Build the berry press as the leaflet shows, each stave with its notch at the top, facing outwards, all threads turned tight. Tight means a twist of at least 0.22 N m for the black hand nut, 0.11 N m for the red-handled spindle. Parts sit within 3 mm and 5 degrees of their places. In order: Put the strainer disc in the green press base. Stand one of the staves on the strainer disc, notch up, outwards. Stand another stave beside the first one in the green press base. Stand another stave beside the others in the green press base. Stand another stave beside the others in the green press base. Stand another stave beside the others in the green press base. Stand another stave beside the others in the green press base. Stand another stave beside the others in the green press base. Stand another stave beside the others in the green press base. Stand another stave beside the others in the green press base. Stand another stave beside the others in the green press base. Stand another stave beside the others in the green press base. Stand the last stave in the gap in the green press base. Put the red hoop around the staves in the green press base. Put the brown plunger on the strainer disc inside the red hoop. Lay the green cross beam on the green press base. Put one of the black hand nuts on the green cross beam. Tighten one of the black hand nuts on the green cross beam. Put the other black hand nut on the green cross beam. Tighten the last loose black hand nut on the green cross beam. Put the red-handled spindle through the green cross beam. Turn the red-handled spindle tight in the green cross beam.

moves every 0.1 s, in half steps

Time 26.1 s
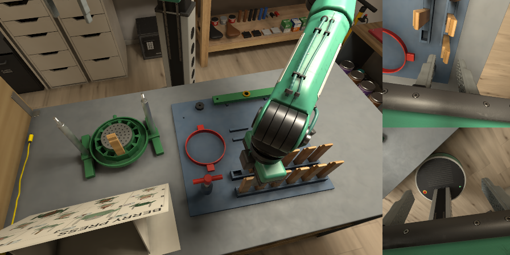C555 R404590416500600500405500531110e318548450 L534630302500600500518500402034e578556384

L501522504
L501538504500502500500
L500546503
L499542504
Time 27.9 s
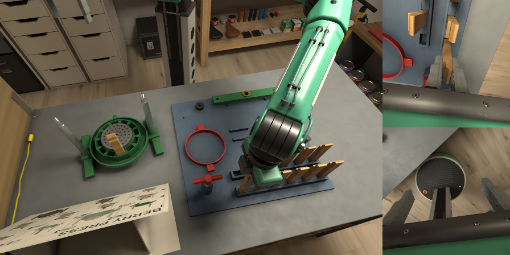C555 R404590416500600500405500531110e318548450 L534634303500600500518500402013e577557384

L459394513500482500500
L432400520500462500500
L413414526501436499500e473464485
L405434528501416499500e462470476
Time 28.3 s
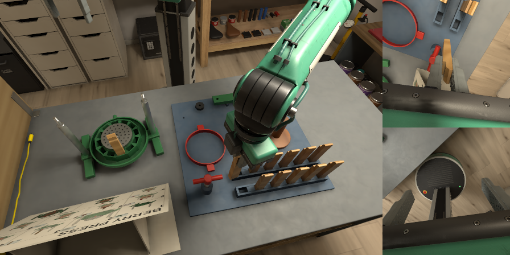C555 R404590416500600500405500531110e318548450 L521613306500600500545500411013e576549383

L400448528500406500500e457478475
L397456531500404500500e450476474
L397464531500404500500
L394468531500404500500
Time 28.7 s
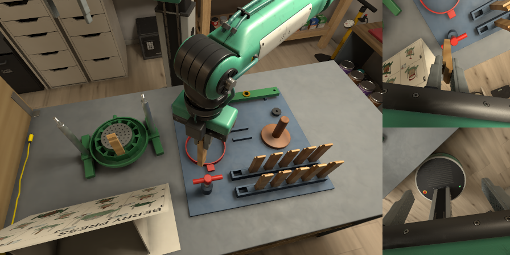C555 R404590416500600500405500531110e318548450 L500604312500600500592500461013e567544378

L393474532500402500500
L393478532500402500500e433482474
L391480531500402500500e425480474
L390484532500402500500e422484477
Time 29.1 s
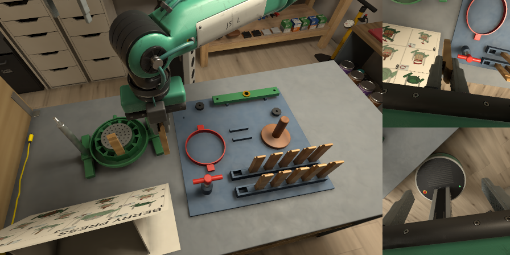C555 R404590416500600500405500531110e318547450 L476599318500600500595500531013e553540373

L391490533500402500500e419488479
L390490532499402499500e414488482
L390494532499404499500e408490485
L393498532500412500500e409494489
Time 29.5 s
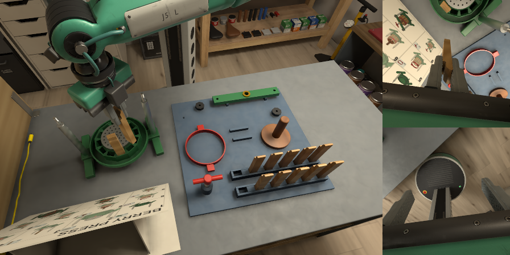C555 R404590416500600500405500531110e318548450 L452598325501600500551500586013e535537369

L401500529499434501500e417498494
L411504528499456501500e418502495
L435506520500478500500
L458504515500492500500
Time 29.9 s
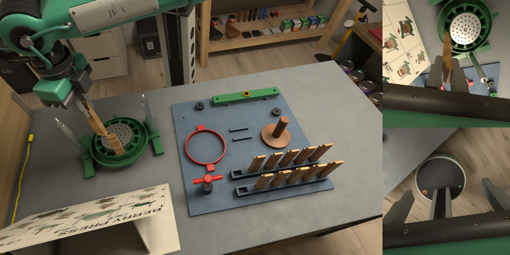C555 R404590417500600500405500531110e318548450 L433599331500600500517500598013e519536368

L480500509
L496498504
hold
hold
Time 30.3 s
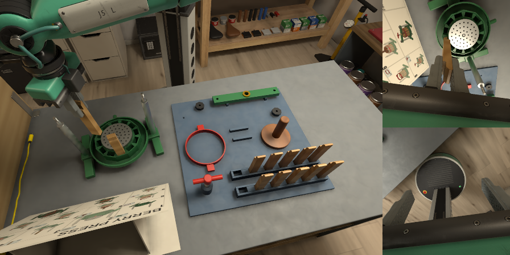C555 R404590417500600500405500531110e318548450 L430599331500600500517500599013e517537368

hold
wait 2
L504498501
hold
hold
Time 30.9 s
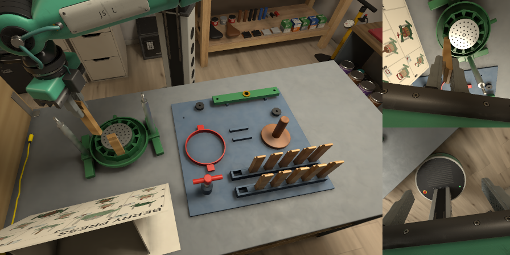C555 R404590417500600500405500531110e318548450 L431599331500600500517500599013e517537368

hold
L501520504499500501500
L499546504
L500574503499500501500
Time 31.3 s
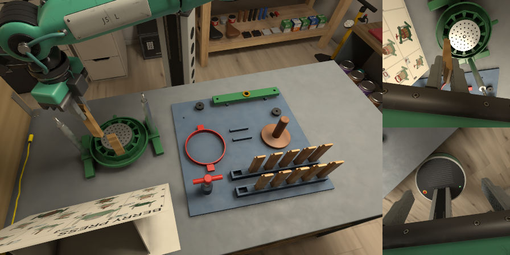C555 R404590417500600500405500531110e318548450 L430604331500600500517500599013e517539368

L500588503e490542496
L503592503499500501500
L501582501
L503566503
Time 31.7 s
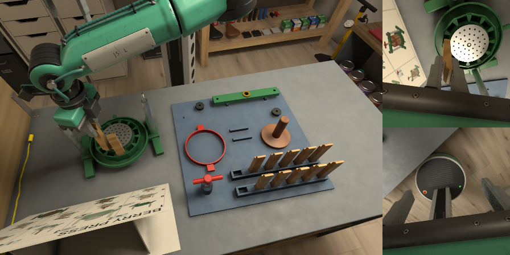C555 R404590416500600500405500531110e318548450 L430623331499600499517501599013e516549367

L503546503
L501536501
L501534501
L501532501
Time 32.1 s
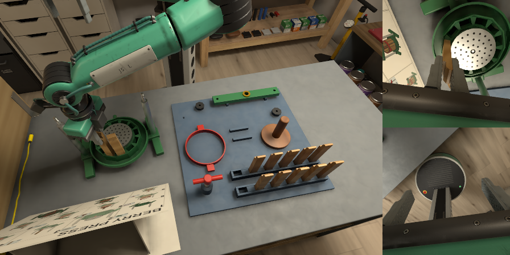C555 R404590417500600500405500531110e318548450 L430632331499600499517501599013e515554367

L503528503
L503516503
Le492500500
hold
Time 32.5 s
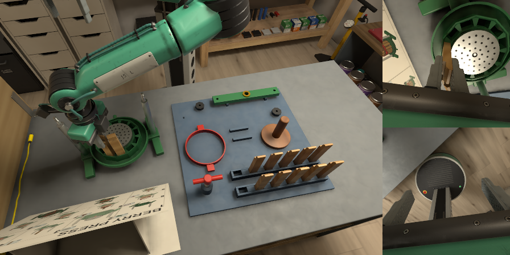C555 R404590417500600500405500531110e318548450 L430636331499600499517501599013e515556367

hold
L501498501
hold
hold
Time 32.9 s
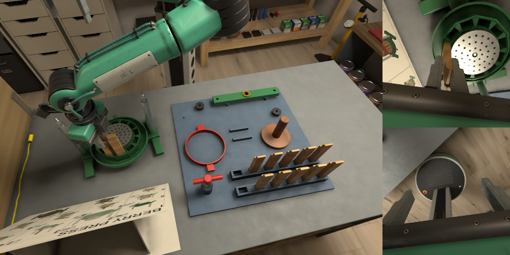C555 R404590416500600500405500531110e318548450 L430636331499600499517501599013e514556367

hold
L501498501500500500513
hold
hold
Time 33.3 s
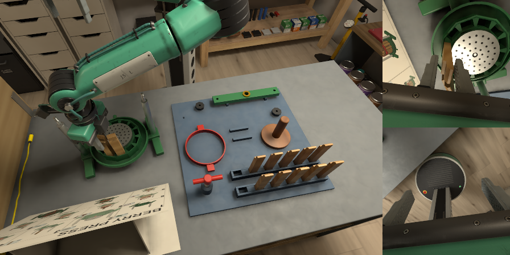C555 R404590417500600500405500531110e318548450 L430636331499600499517501599026e514556367

hold
hold
L503482503
L503462503
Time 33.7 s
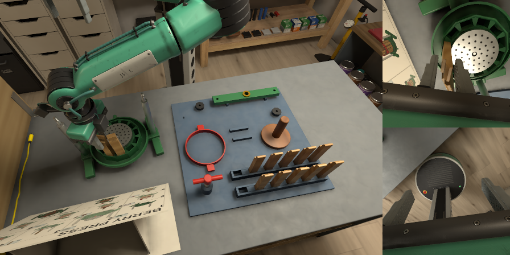C555 R404590416500600500405500531110e318548450 L430634331499600499517501599026e515555367

L506440503
L513430501
L542436497499498499500e538462501
L576456494500496500508e564472501
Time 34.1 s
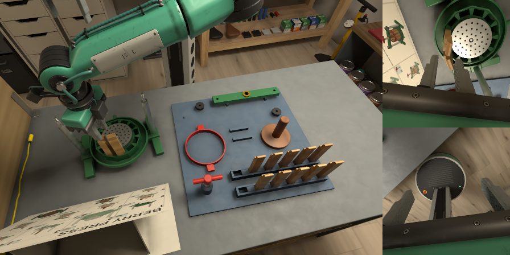C555 R403590417500600500405500531110e318548450 L436621331499600498516502599026e520548367

L607474491500494500500e591484505
L629486486500490500500e605492510
L636494488501486499500e610496519
L636500488503486500500e603500523
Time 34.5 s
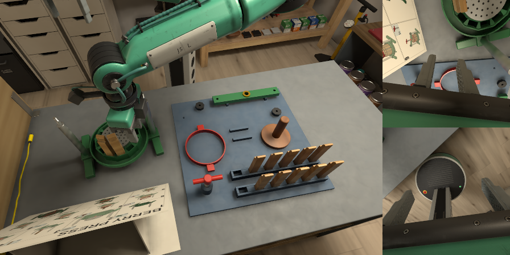C555 R404590416500600500405500531110e318548450 L463619328499600499508501600034e543545369

L636502488501486499500e601502529
L633504488501486499500e594502533
L634508489501486499500
L634510489500486500500
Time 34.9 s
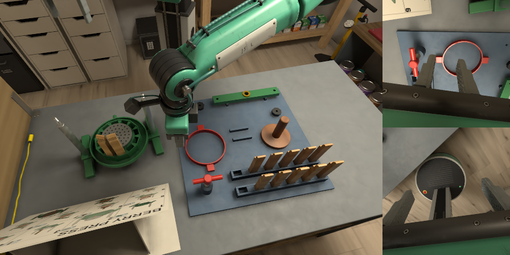C555 R404590417500600500405500531110e318548450 L492620324499600499497501600034e565545377

L633512488500486500500
L630514488501486499500e568510542
L630516488501486499500e558504541
L629516486501486499500
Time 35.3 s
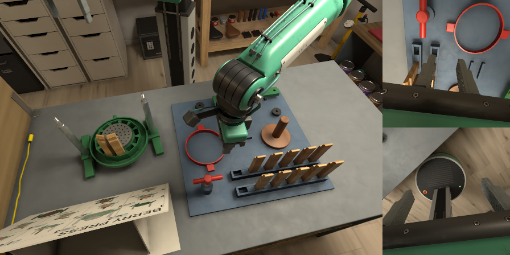C555 R404590416500600500405500531110e318548450 L521624321499600500487500599034e582547387

L620518489499488499500
L610520491499492499500
L583520495
L551516497
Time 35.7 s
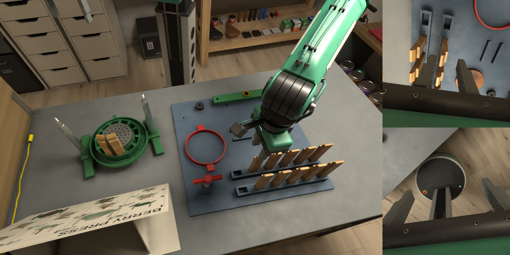C555 R404590416500600500405500531110e318548450 L542629319500600500482500598034e591551395

L521508498e500498500
L506502500
hold
hold
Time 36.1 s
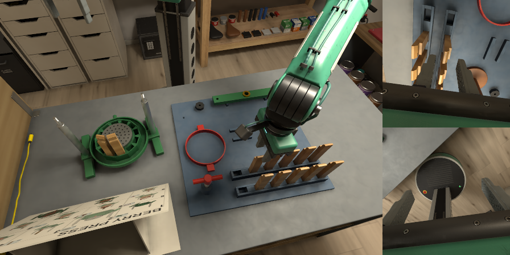C555 R404590416500600500405500531110e318548450 L544630318500600500482500598034e592550396

hold
hold
hold
L496496504
hold
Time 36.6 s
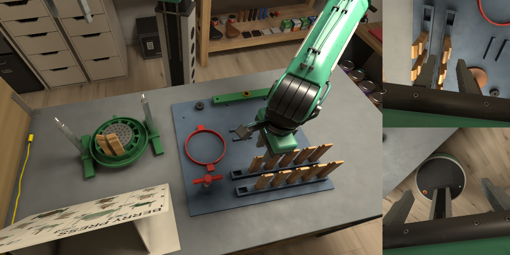C555 R404590416500600500405500531110e318548450 L544630318500600500482500598034e592550396

hold
hold
L500514503
L500534503
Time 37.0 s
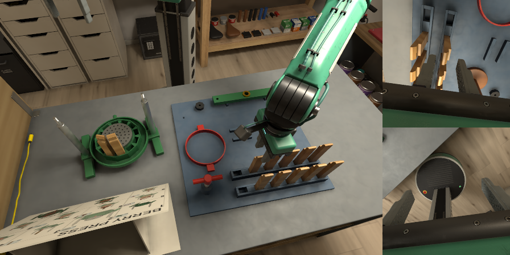C555 R404590416500600500405500531110e318548450 L544632318500600500482500598034e592551396

L499546501
L499546501
L500540503
L500526503
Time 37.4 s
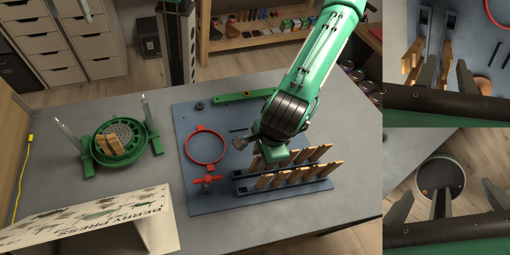C555 R404590416500600500405500531110e318548450 L544642318500600500482500598034e590554394

L499510504
L499502504
hold
L499498501500502500473
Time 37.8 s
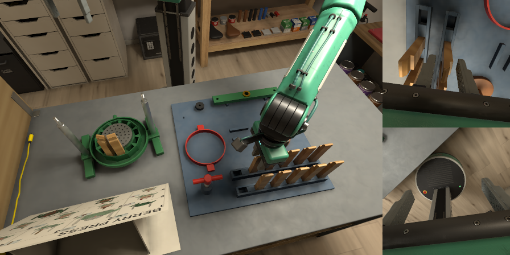C555 R404590416500600500405500531110e318548450 L544643318500600500482500598034e590555394

hold
L497496503500500500500
hold
hold
hold
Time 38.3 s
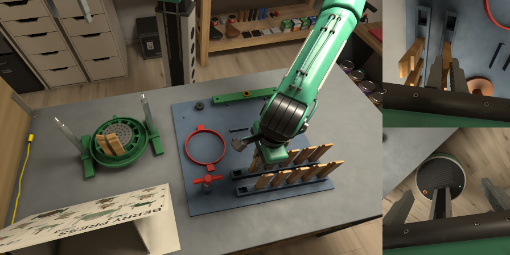C555 R404590416500600500405500531110e318548450 L544643318500600500483500598013e590555394

L500476503
L497452503
L492432503e501474504
L479422504500502500500
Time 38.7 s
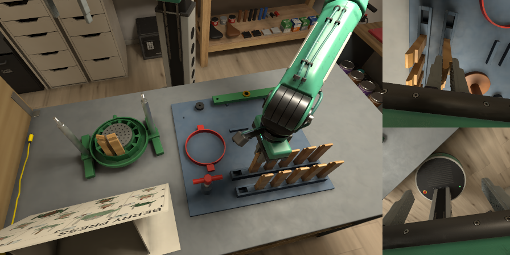C555 R404590416500600500405500531110e318548450 L543635318500600500483500598013e591552395

L445420508500514500500
L415428512500530500500
L404442515500558500500
L404452515500584500500e459482465
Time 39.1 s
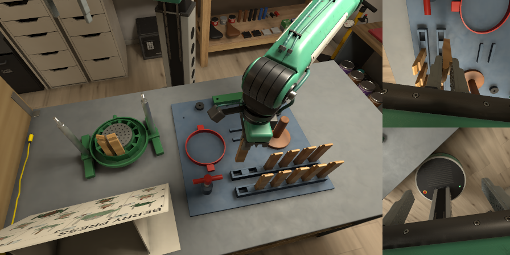C555 R404590416500600500405500531110e318548450 L528620320500600500507500600013e587548392

L411462513500598500500e457482466
L415466515501600501500e454484466
L418470515501600501500e453488468
L417470513501598501500e449488467
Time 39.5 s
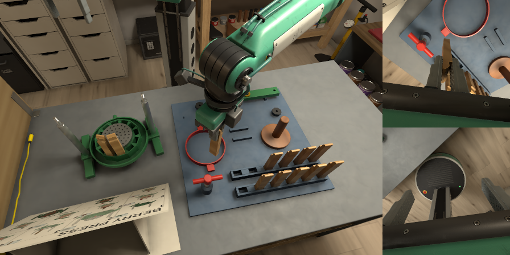C555 R404590416500600500405500531110e318548450 L509613323500600500572500569013e579544385

L417472513499600501500e446490467
L414472513499600501500
L414474513501600501500
L417476513501600501500
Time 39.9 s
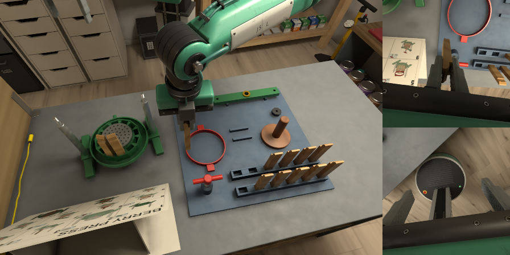C555 R404590416500600500405500531110e318548450 L491607325500600500600500502013e568542379

L417478513499598501500e440492472
L417478513499600501500e435490472
L415478512499600501500e429496472
L414482513500600500500e426496475
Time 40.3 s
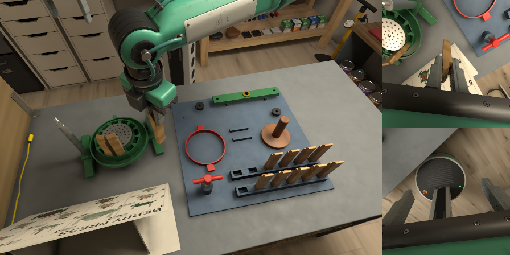C555 R404590417500600500405500531110e318548450 L473603328500600500575500434013e555541373

L414482513500600500500
L414482513499600501500
L415486515499600501500e426504484
L415488515500600503500e419500485
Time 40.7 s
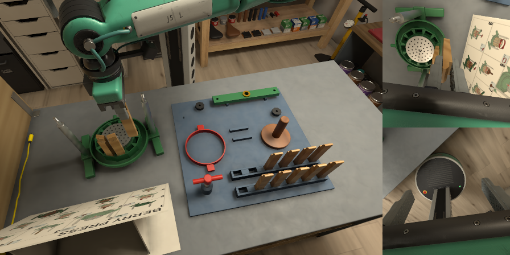C555 R404590416500600500405500531110e318548450 L454600330500600500509500400013e539540369

L414488513500598500500
L408490514500594500500
L408494514499574501500
L411496513499552501500e411506499
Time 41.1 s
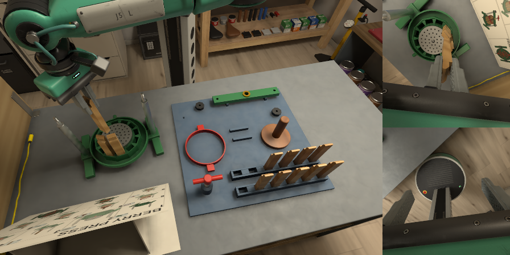C555 R404590416500600500405500531110e318548450 L434598333500600500446500416013e521541367

L431500513499526501500e428502502
L453502510e449502503
L480502506
hold
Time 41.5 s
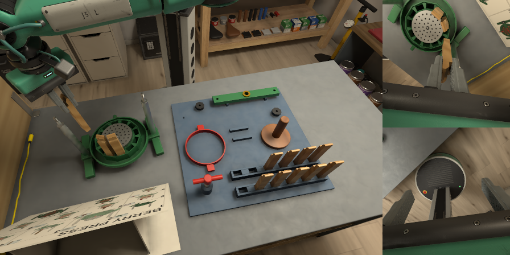C555 R403590417500600500405500531110e318548450 L422599335500600500437500423013e511541368

L504498501500500500500
hold
L501502501
L503520503
